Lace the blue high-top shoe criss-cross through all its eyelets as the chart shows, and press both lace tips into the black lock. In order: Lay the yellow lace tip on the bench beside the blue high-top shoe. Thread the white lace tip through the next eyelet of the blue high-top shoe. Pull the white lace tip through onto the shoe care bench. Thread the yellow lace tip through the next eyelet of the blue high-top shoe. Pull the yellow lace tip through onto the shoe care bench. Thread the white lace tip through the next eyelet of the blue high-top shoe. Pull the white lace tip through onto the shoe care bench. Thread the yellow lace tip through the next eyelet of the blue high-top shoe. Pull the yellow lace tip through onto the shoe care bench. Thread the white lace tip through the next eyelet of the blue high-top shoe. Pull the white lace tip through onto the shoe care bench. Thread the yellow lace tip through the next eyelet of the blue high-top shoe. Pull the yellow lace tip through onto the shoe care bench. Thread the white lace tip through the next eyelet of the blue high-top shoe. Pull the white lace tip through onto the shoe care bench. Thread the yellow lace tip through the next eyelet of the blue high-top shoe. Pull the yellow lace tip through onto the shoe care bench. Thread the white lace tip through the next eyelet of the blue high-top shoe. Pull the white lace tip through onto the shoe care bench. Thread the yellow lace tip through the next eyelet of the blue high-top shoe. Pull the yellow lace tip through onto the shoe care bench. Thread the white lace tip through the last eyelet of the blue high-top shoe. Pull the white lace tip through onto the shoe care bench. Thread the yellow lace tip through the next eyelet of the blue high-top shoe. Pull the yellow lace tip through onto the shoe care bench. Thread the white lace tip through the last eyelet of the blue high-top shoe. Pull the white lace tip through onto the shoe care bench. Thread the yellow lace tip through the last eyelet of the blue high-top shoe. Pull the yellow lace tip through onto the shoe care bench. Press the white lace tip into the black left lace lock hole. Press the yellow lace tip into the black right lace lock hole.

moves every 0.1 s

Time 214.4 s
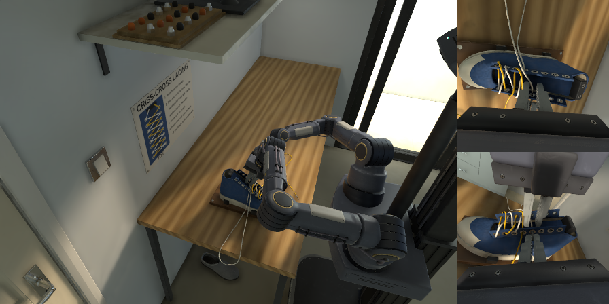C540 R527731475443541429423444530003e630716550 L524730465466593513413464533013e537669380

R508494520503501498500 L498496488e499502488
R510488527505502496500 L498497490
R512480534508504494500 L499497493
R512472539510505492500 L500499496
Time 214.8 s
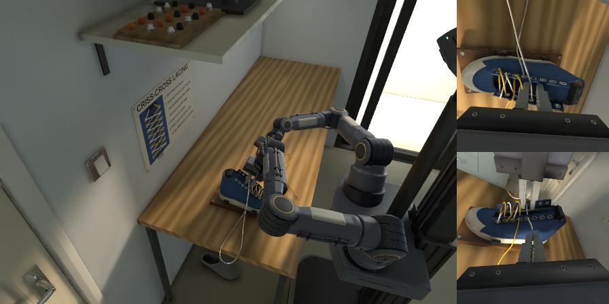C540 R531725487443550436421446529003e636708553 L523729462466593513413464533013e536669377

R513468540512506490500
R513466542513506489500e511446504 Le500500500
R513466542513507489500e511450500
R513465543513507489500e510453497
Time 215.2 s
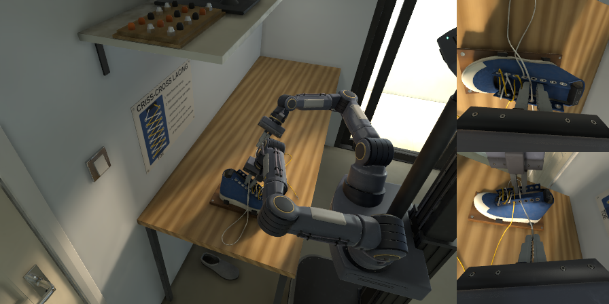C540 R536713503446567449416453528003e642686555 L523730462466593513413464533013e536669376

R514464544514507489500
R514463545514506489500
R514463545514506489500
R515462545514507489500
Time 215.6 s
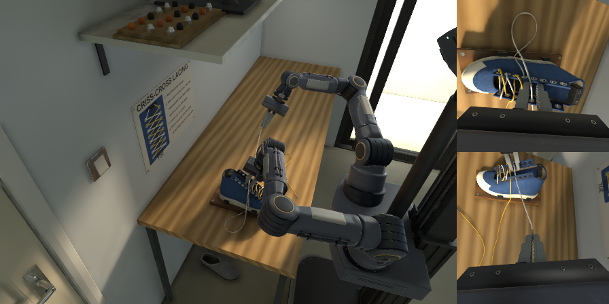C540 R543697524455584471411462528003e645667551 L523730462466593513413464533013e536669376

R515463544514507489500e496463486
R515463544514507489500e492468486
R515463545514507489500
R515463545514507489500
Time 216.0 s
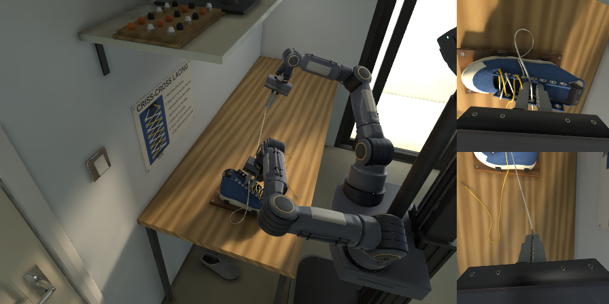C540 R549682542467594491409471530003e643652545 L523730462466593513413464533013e536669376

R515462545514507489500
R515462546514506489500
R516464545515506492500e483483486
R516465544516505496500e490487489
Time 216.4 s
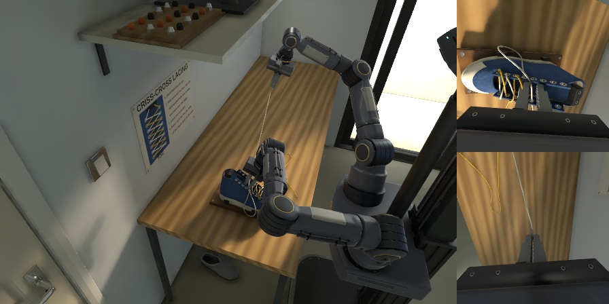C540 R555667561480597512409477533003e637642538 L523730462466593513413464533013e536669376

R516467544518504500500
R516468544519503503500
R516469544519502506500
R515469543519501508500e519492495
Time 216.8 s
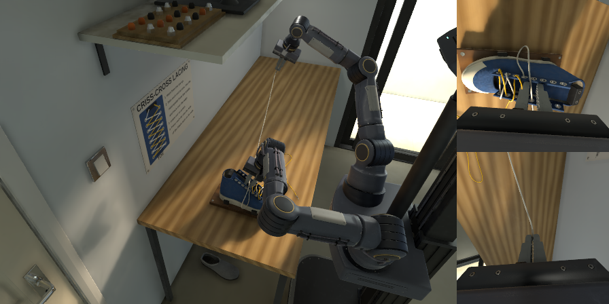C540 R562654579476590537411464529003e641637534 L523729462466593513413464533013e536669376

R515470541519501508500e520494497
R515470540518501508500e519495497
R514470538517501508500e517496496 L501498498
R514470537517501507500e514498497 L503496498
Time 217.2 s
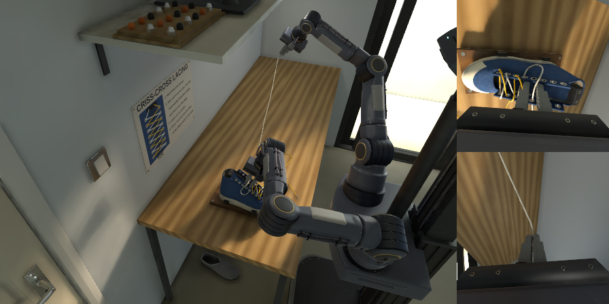C540 R567642596468575558416449519003e648635533 L523729462466593513413464533013e536669376

R514471536515501506500 L505492497
R513474533511500504500 L508488496
R511477530507500503500 L509485495
R508481524 L510484496
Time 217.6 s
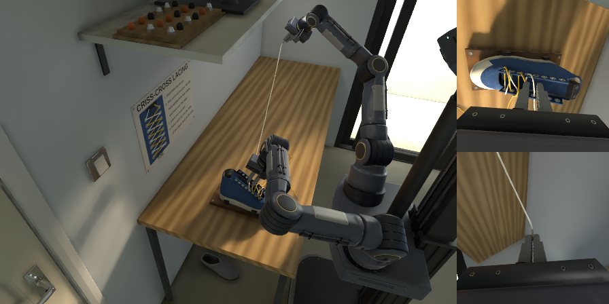C540 R572632610464565567419442512003e650635533 L526724460466593513413464533013e537666375

R506486517 L509487496e501496498
R505491510 L506491497
R503494505 L504495497
R502497501 L502497498
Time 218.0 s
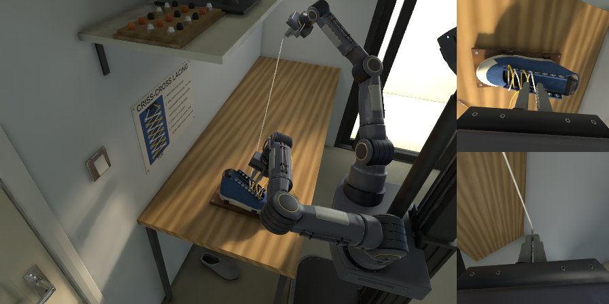C540 R574629614464564568419442512003e645636534 L528721460466593513413464533013e538664374

hold
hold
hold
hold
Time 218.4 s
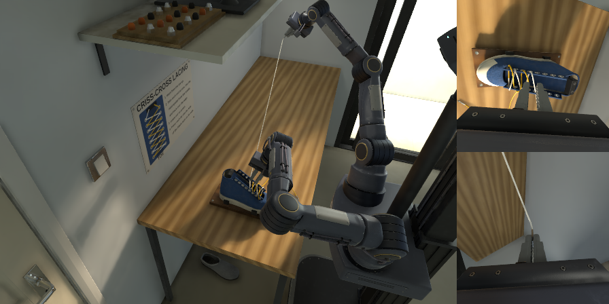C540 R574629614464564568419442512003e645636534 L528721460466593513413464533013e538664374

hold
R501498497
hold
R501498498
hold
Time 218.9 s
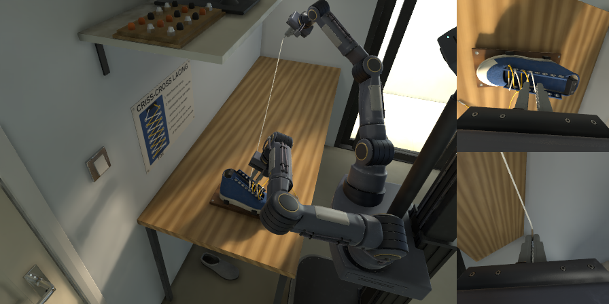C540 R574628614464564568419442512003e645636534 L528721460466593513413464533013e538664374

hold
hold
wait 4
R499502495499501500500 L500499498500502500500
R497505491497502500500 L500498497499505500500
